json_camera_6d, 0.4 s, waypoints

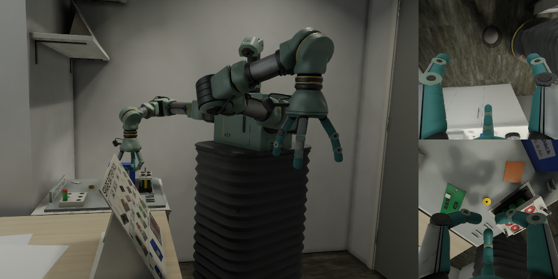R -348 138 1551, -2 99 14, 85 -6 52, 26, tips 0 -21 133, 19 11 132, -18 11 133. L 215 38 792, -3 99 13, -60 -12 79, 142, tips 0 82 147, 71 -41 147, -71 -41 147. Base. Camera 470, 3 -99 -13
{"right": {"position": [-0.348, 0.138, 1.551], "rotation": [-0.523, -0.123, 0.843, 0.852, -0.058, 0.520], "gripper": 0.026, "thumb": [0.000, -0.021, 0.133], "index": [0.019, 0.011, 0.132], "middle": [-0.018, 0.011, 0.133]}, "left": {"position": [0.215, 0.038, 0.792], "rotation": [-0.803, 0.057, -0.593, -0.595, -0.124, 0.794], "gripper": 0.142, "thumb": [0.000, 0.082, 0.147], "index": [0.071, -0.041, 0.147], "middle": [-0.071, -0.041, 0.147]}, "base": [0.000, 0.000, 0.000]}

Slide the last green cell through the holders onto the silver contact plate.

{"right": {"position": [-0.476, 0.152, 1.433], "rotation": [-0.504, -0.130, 0.854, 0.863, -0.046, 0.502], "gripper": 0.026, "thumb": [0.000, -0.021, 0.132], "index": [0.019, 0.011, 0.132], "middle": [-0.018, 0.011, 0.133]}, "left": {"position": [0.215, 0.038, 0.792], "rotation": [-0.803, 0.055, -0.594, -0.595, -0.124, 0.794], "gripper": 0.142, "thumb": [0.000, 0.082, 0.147], "index": [0.071, -0.041, 0.147], "middle": [-0.071, -0.041, 0.147]}, "base": [0.000, 0.000, 0.000]}
